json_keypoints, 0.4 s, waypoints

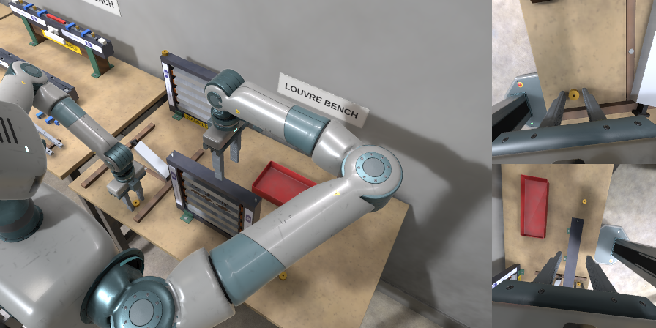R 487 -101 1139, 0 -1 -100, -100 0 0, 60. L 398 243 775, 0 0 -100, 100 0 0, 42. Base. Camera 0 -437 1902, 54 31 -79, 53 -84 3
{"right": {"points": [487.6, -99.2, 1259.0, 527.3, -100.7, 1138.9, 446.9, -100.5, 1139.2]}, "left": {"points": [398.1, 242.6, 894.6, 429.6, 243.0, 774.7, 367.2, 243.0, 774.5]}, "base": [0.0, 0.0, 0.000]}

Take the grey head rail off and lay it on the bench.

{"right": {"points": [489.4, -31.7, 1255.8, 529.3, -32.4, 1135.7, 448.9, -32.3, 1136.0]}, "left": {"points": [397.9, 242.2, 894.6, 429.5, 242.6, 774.7, 367.0, 242.5, 774.5]}, "base": [-0.3, 0.4, 0.000]}
